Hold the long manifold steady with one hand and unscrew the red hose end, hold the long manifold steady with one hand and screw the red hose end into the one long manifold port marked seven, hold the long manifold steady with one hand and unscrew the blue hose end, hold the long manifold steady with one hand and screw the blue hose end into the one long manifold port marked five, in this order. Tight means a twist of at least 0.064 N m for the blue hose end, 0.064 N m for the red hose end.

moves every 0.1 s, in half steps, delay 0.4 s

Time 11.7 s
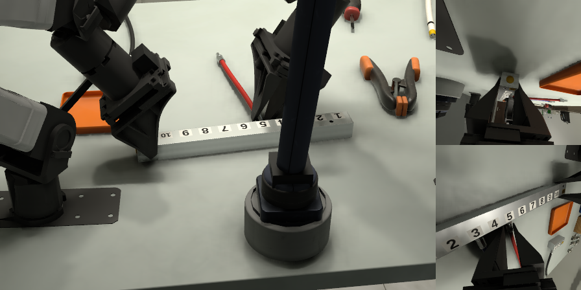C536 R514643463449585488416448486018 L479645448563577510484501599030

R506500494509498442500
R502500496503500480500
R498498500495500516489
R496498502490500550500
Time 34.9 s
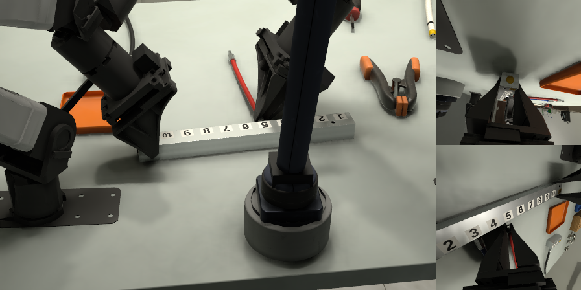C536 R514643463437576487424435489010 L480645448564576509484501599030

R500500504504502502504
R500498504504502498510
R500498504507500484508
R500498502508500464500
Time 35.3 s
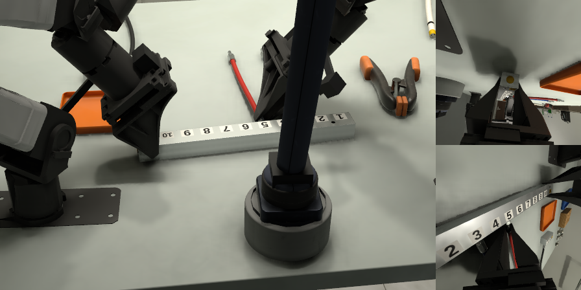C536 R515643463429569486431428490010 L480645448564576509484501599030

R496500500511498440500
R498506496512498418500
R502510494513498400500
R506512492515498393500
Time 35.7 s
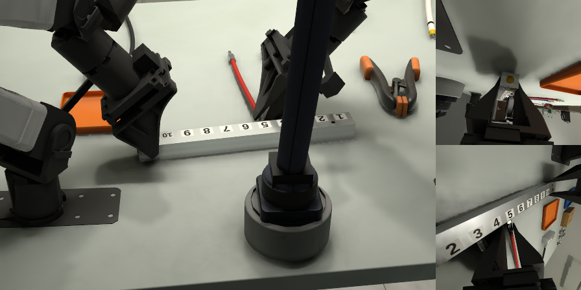C536 R515643463433573487428432489018 L480645448564576509484501599030

R508508492515496393500
R508504492515496403500
R506502494512498422500
R504500496508498450500
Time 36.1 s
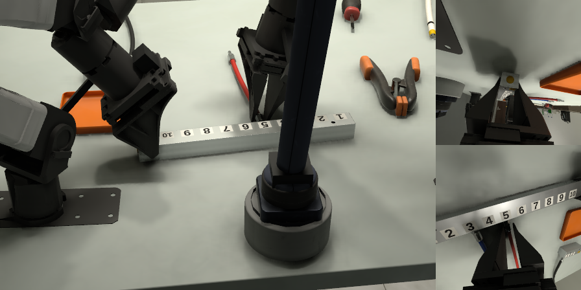C536 R514644463474596493405473485018 L480645448564576509484501599030

R502498498501500488500
R500496500495500522489
R496498500489502554500
R492496502488502582500
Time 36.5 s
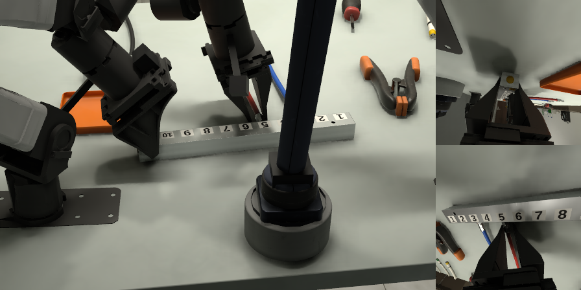C536 R515645463527596501405526484018 L480645448564576510484501599030

R492496502487500602500
R494494504487500609500
R496492502487500607496
R500492502489500596500
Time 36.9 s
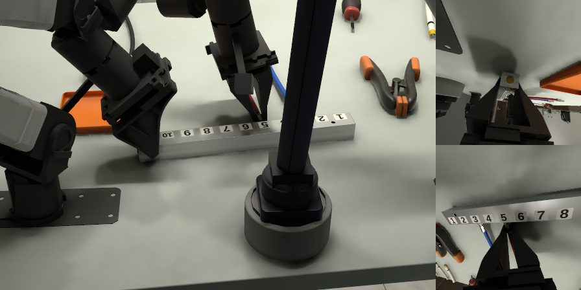C536 R516645463514599497402513485010 L480645448564576509484501599030

R502492504492502576500
R502494504496502548500
R500498502501500512504
R500500502507498478510
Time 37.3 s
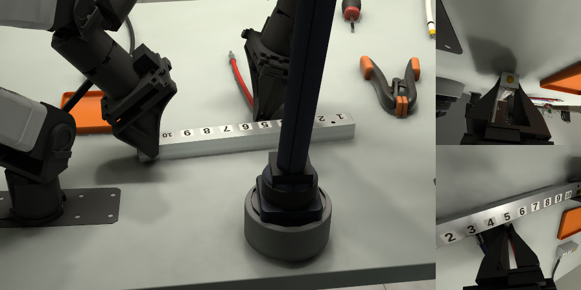C536 R514644463454588489413453487010 L480645448564576509484501599030

R502502502513500445508
R500502500514498421500
R502508496515498401500
R504510494515498393500
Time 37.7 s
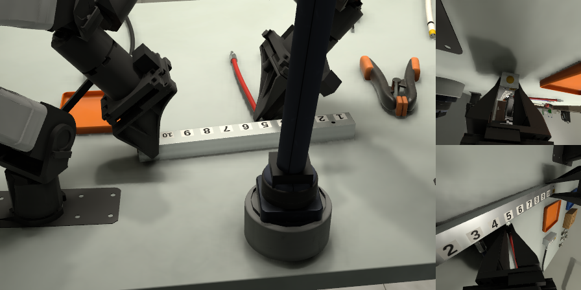C536 R514643463434574486427433489020 L480645448564576510484501599030

R508508492515498393500
R508504492515496403500
R508502494512496422500
R504500496508498450500
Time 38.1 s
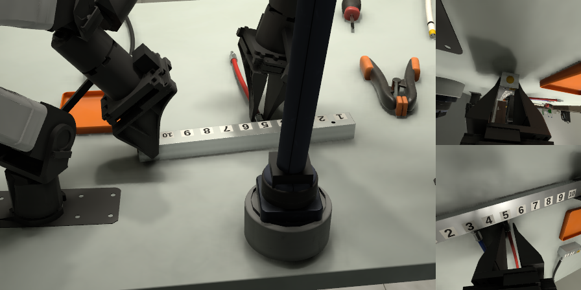C536 R514644463474596493405473485018 L480645448564576509484501599030

R502498498501500486500
R500496502495502522489
R498496500489502554500
R496496502488502582500
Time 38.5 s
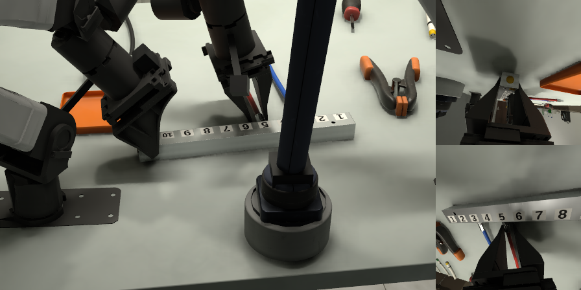C536 R515645463526596501405526484018 L480645448564576510484501599030

R494494502487500602500
R496492502487500609500
R498492502487500607496
R502492504489500596500
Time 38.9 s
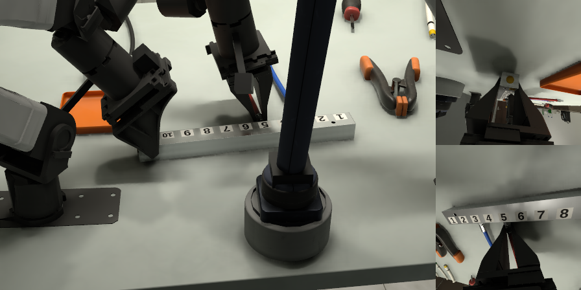C536 R516644463514599497402513485010 L480645448564576509484501599030

R504492504492502574500
R504494504496502548500
R502498502501500512500
R502500500507498476510
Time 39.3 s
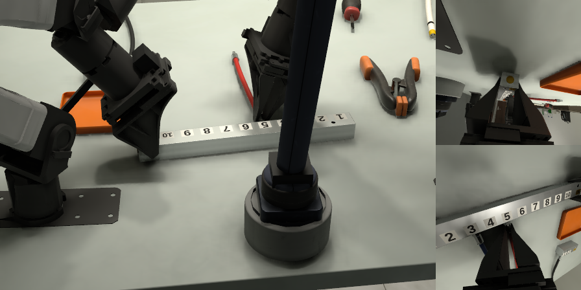C536 R515644463460591490410459487010 L480645448564576509484501599030

R502504502511500444508
R502506500514500421500
R502508496515498401500
R506508492515496393500
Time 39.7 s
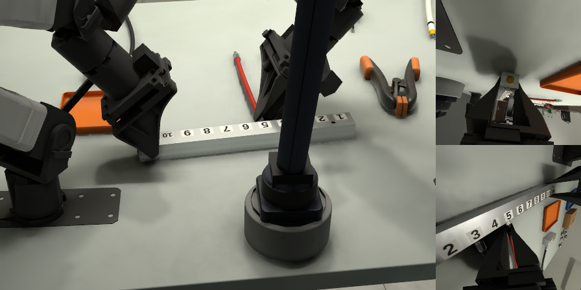C536 R514643463434574486427433489010 L480645448564576510484501599030

R508506492515496393500
R508504494515496403500
R508504494512498422500
R504502496508498448500
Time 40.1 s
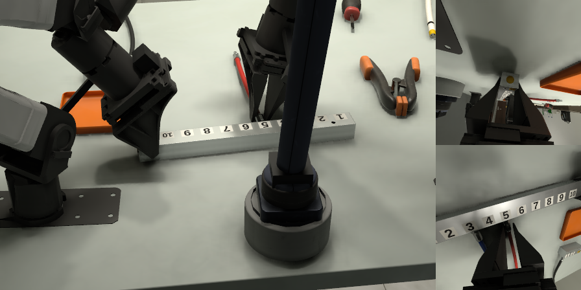C536 R514644463474596493405473485018 L480645448564576509484501599030

R502498498501500486500
R500496502495502522489
R498496500489502556500
R496494502488502580500
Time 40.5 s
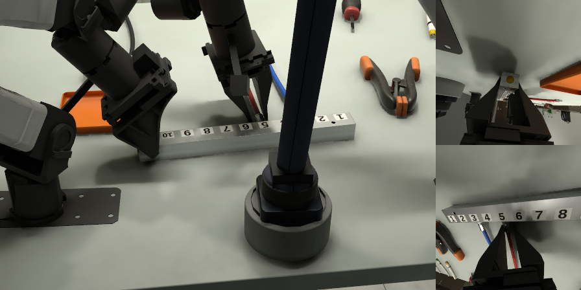C536 R515645463526596501405526484018 L480645448564576510484501599030

R492494502487500602500
R496492504487500609500
R498490504489500608496
R502490504489500596500
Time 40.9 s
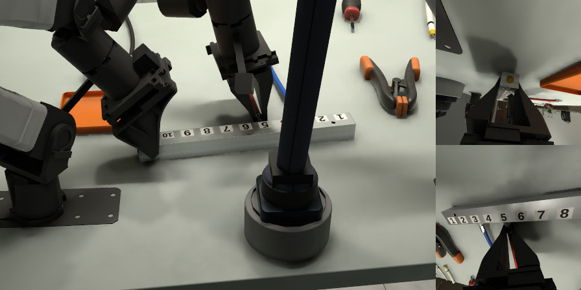C536 R516645463513599497402513485010 L480645448564576509484501599030

R502492504492502574500
R504494504496502552504
R504494504499502530500
R504496504
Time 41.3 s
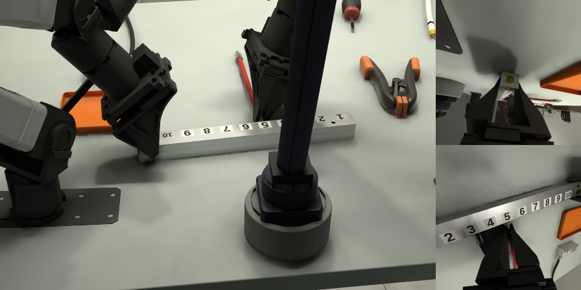C536 R514644463454588489413452487010 L480645448564576509484501599030

hold
hold
hold
hold
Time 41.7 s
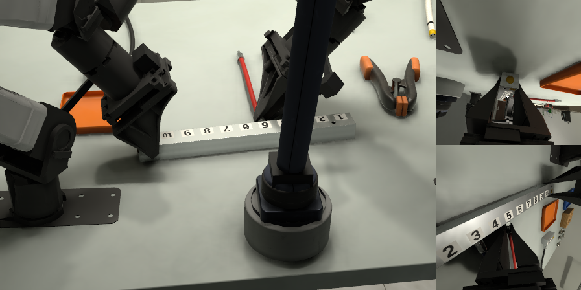C536 R514643463430570486431429490010 L480645448564576510484501599030

R500494504507500488510
R500492502509498470508
R500496502513500445500
R502500500514498423500
R504504500515498405500
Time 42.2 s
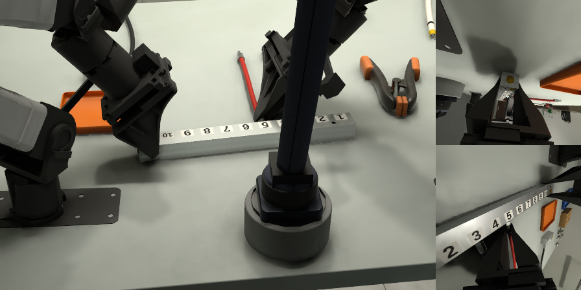C536 R514643463430570486431428490010 L480645448564576509484501599030

R504504498517496395500
R504502498517496395500
R506504494515496401500
R508504492512496418500
